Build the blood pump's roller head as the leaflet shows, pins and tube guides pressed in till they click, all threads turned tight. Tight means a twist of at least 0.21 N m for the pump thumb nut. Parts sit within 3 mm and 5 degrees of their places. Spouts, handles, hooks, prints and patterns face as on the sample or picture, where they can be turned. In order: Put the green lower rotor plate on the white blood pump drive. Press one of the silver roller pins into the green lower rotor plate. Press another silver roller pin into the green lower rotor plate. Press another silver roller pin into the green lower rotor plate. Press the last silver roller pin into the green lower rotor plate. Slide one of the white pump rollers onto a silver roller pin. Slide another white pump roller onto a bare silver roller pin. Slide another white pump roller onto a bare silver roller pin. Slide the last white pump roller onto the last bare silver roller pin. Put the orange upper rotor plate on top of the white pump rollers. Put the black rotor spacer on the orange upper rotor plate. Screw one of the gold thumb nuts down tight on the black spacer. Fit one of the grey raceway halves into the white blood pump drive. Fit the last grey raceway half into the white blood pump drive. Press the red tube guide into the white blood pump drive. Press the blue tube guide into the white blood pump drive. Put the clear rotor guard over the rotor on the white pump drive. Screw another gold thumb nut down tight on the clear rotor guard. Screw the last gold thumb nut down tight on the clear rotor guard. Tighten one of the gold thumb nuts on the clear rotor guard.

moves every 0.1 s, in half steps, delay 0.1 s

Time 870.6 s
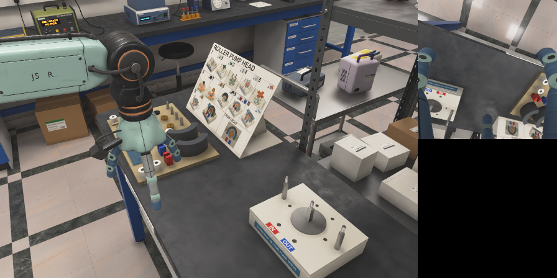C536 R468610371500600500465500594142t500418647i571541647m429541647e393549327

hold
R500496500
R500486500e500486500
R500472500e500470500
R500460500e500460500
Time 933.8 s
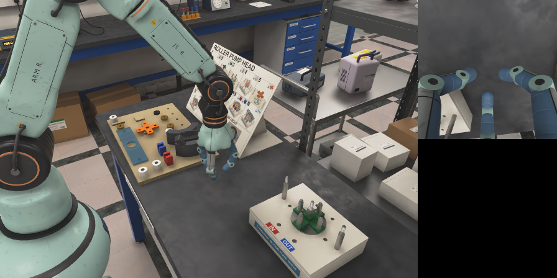C536 R497643415501600500524500597037t500474647i523513647m477514647e440516397

R407516542
R410516542501502501500
R405518543
R404518542500502500500
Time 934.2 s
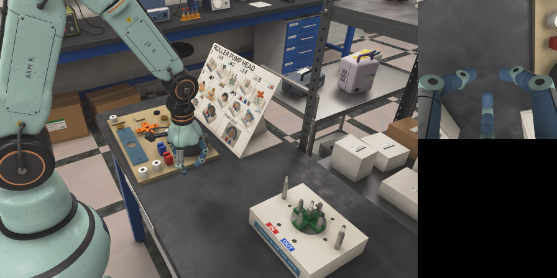C536 R477646425501600500526500597037t500474647i523513647m477514647e432513400

R407518542500504503500
R407520542
R411522540501502501500
R418524538
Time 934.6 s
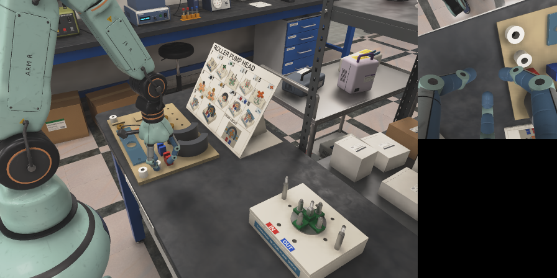C536 R456651434501600500528500596037t500474647i523513647m477514647e426513404

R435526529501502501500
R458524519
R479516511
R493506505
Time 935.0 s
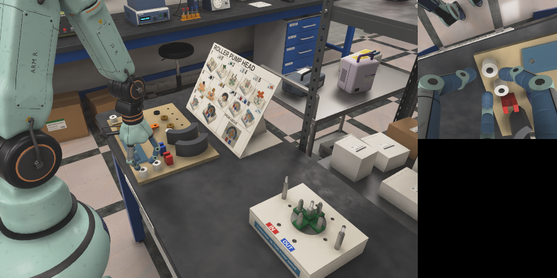C536 R444656439501600500529500596037t500474647i523513647m477514647e425514409

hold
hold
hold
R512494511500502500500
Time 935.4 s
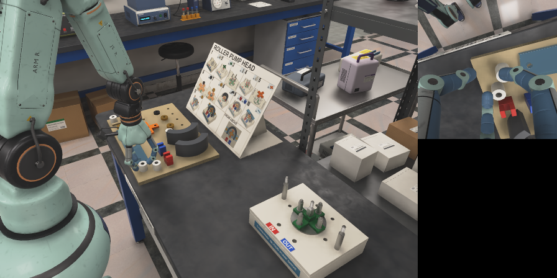C536 R443656439500600500529500596037t500474647i523513647m477514647e425514410

R523488519500504500500
R525492520500516500500
R522498518500528500500
R519502518500534500500
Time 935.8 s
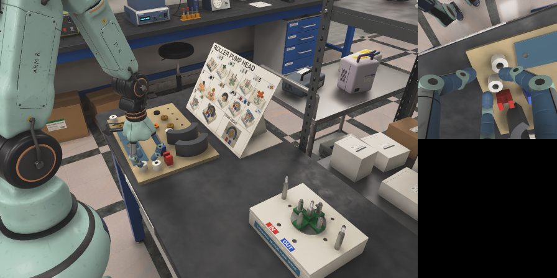C536 R448655443500600500537500593037t500474647i523513647m477514647e427515410

R519502518500532500500
R520506516500524500500
R520510516500514500500
R513508512500506500500
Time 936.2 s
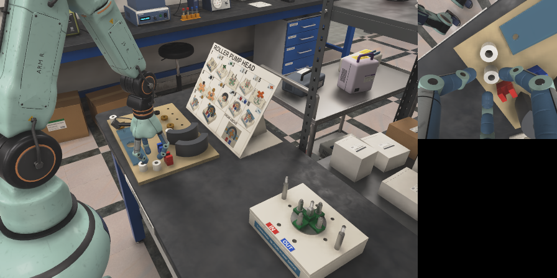C536 R452656447500600500555500583037t500474647i523513647m477514647e429517413

hold
hold
hold
R503514500
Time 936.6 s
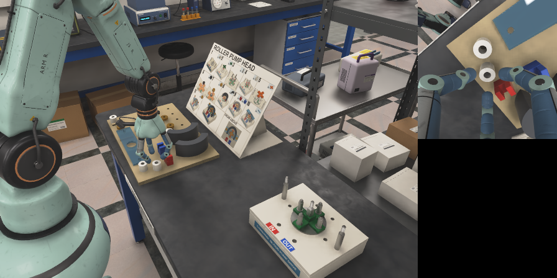C536 R453656448500600500557500582037t500474647i523513647m477514647e430517414

R506530500t500505500i496498500m505497500
R506534500
R503530500t500505500i496498500m505497500
R499516499t500505500i495497500m505497500
